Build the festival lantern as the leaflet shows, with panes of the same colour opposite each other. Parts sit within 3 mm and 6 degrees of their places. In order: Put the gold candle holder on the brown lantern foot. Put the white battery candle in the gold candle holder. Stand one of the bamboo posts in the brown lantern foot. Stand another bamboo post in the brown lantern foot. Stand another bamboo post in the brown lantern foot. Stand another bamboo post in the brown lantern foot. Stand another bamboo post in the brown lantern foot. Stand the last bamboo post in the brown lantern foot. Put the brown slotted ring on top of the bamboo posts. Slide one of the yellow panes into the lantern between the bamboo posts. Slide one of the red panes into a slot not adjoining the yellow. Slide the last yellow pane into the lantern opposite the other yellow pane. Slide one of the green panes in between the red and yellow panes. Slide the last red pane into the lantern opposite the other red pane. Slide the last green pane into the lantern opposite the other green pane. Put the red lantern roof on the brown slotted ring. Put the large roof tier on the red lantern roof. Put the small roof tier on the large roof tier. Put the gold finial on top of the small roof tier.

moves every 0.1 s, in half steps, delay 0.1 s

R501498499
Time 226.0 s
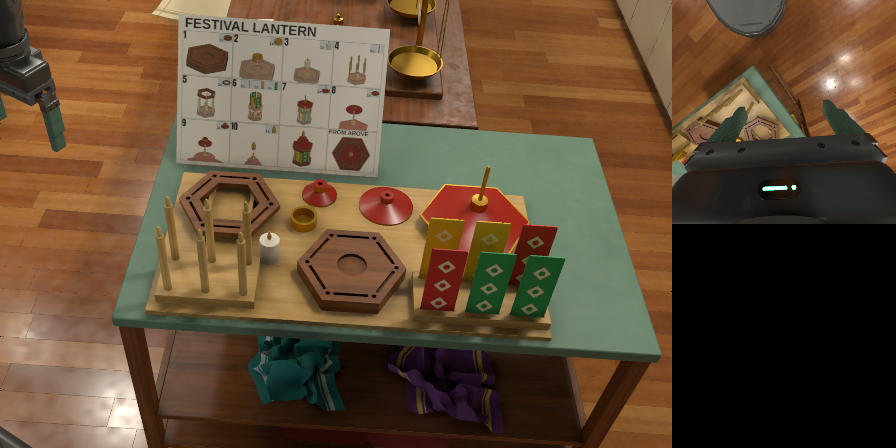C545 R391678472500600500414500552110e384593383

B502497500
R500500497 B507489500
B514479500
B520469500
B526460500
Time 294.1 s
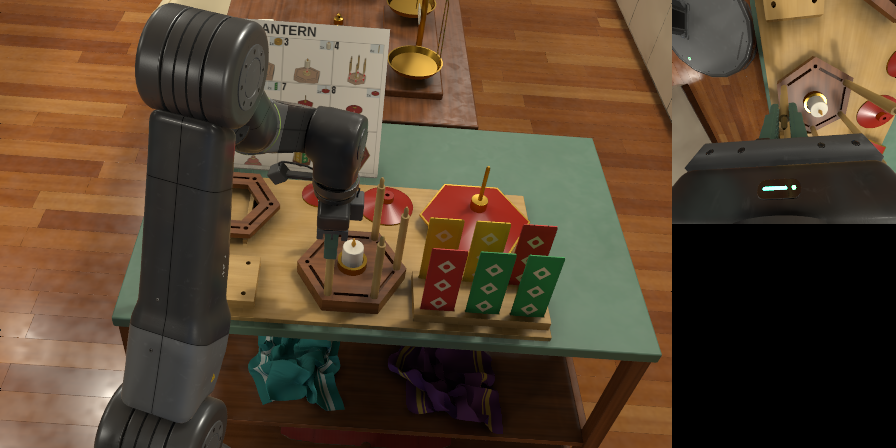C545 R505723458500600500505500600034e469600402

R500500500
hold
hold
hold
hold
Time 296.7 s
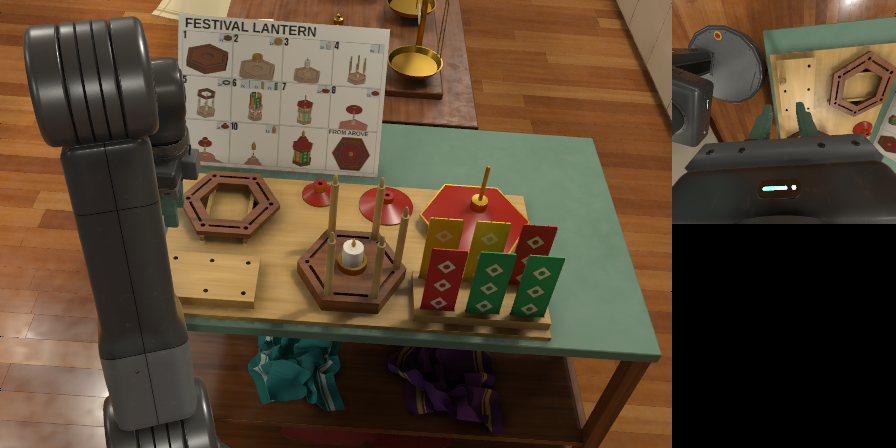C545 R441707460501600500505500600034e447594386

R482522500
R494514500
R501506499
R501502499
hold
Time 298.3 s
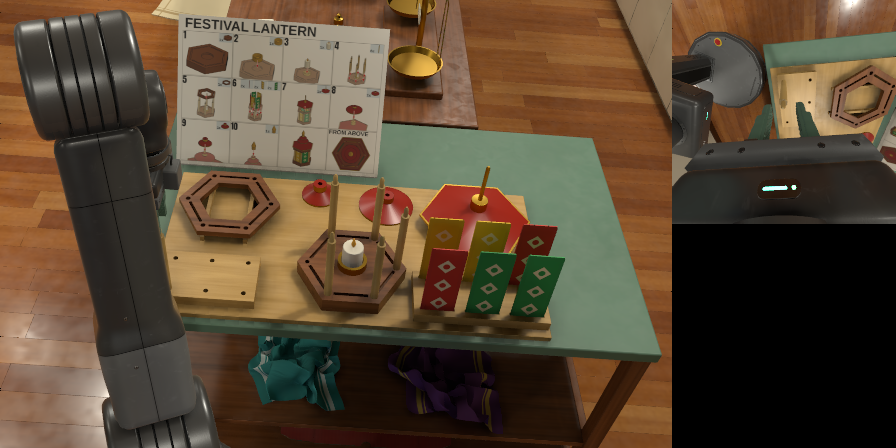C545 R436712461500600500505500600034e444595390

R503538497
R501542499
R500540497
R500532497500500500466
R501520499
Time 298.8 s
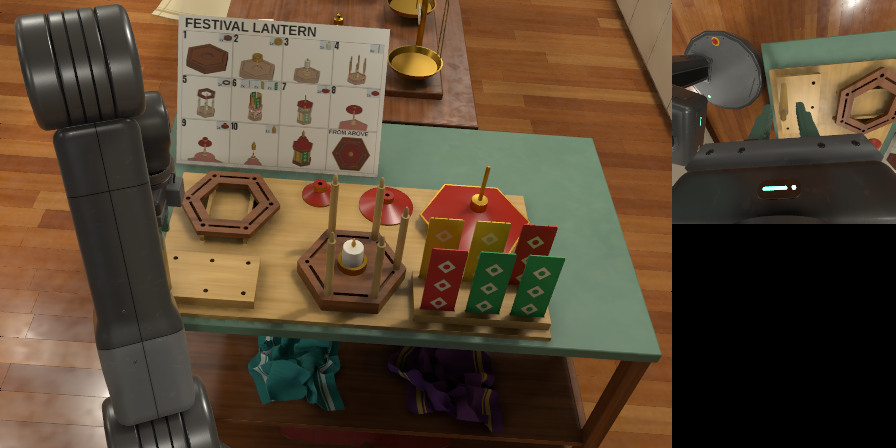C545 R436722460500600500505500600034e442597396

R501510499
hold
hold
hold
hold
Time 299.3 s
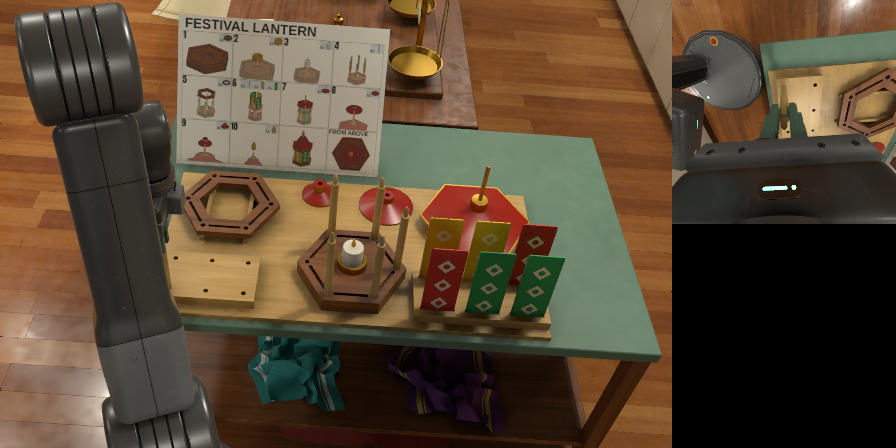C545 R436725460500600499505500600013e441598398

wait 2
R501488499
R501476499
R501462499
R504454499
R514456501
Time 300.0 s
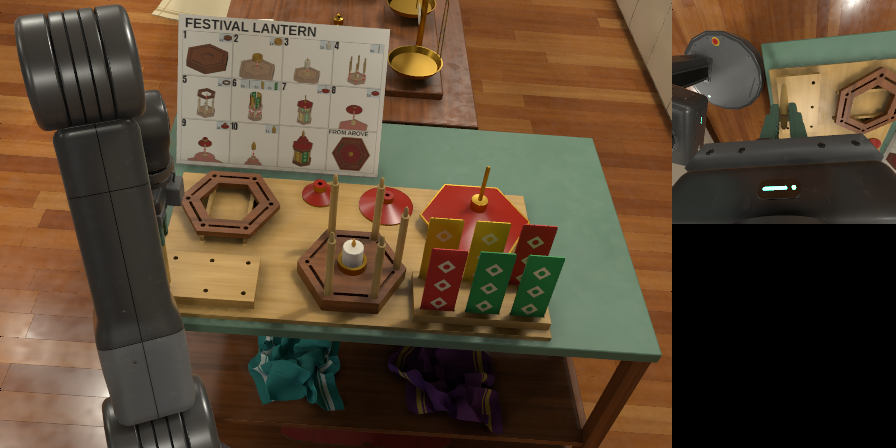C545 R436719460500600500505500600013e443597395

R529464506
R552474513
R574480520
R594488524
R605490525
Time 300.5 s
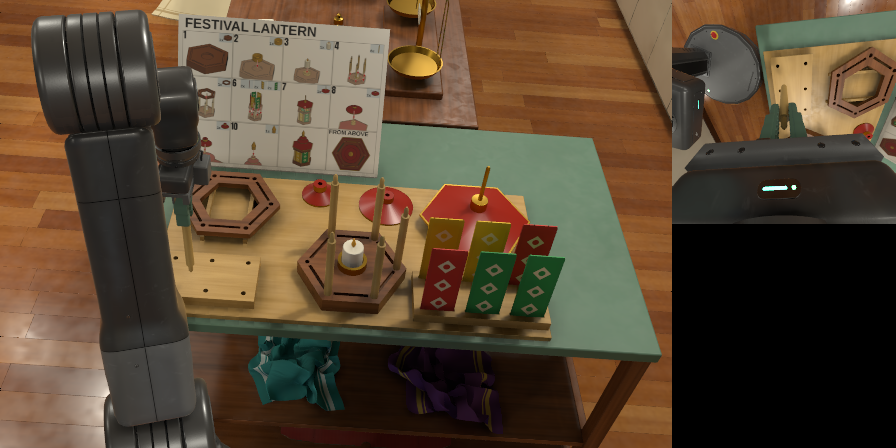C545 R449711464499600499505501600013e447595391

R609492526
R610492528501500499500
R610496528
R609498526
R600504526
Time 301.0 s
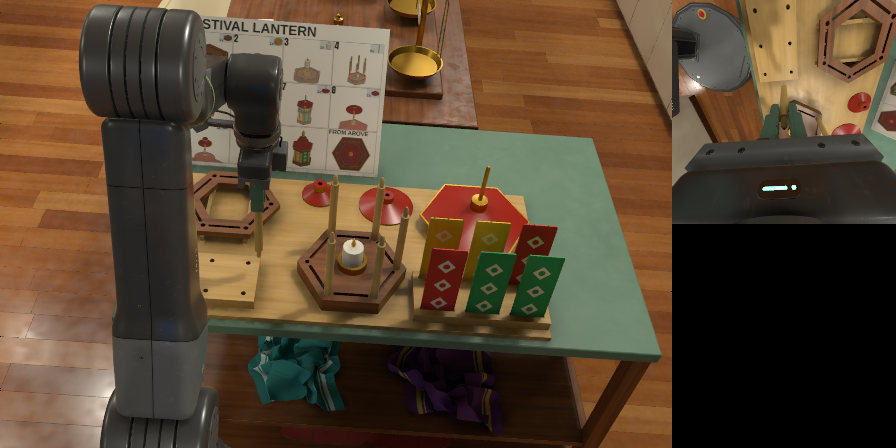C545 R478710471499600500505500600013e456597398

R588508521
R563516514
R539522508
R520518504
R506512500
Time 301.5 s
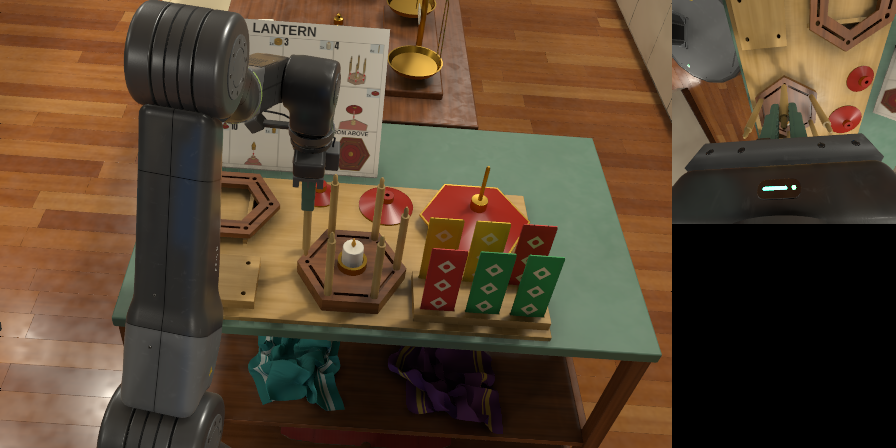C545 R496714476500600500505500600013e465602408

hold
R499502499
hold
hold
hold
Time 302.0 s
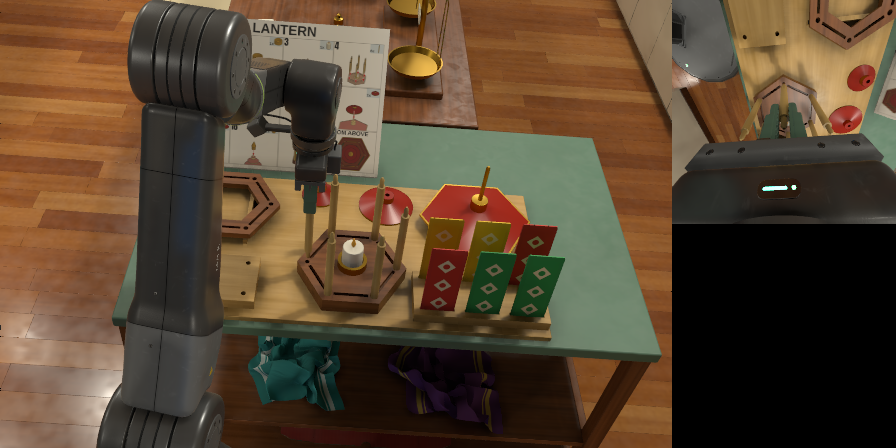C545 R496715476500600500505500600013e465602408

hold
hold
R497498497
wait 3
R500504497
R500510497
R499516499
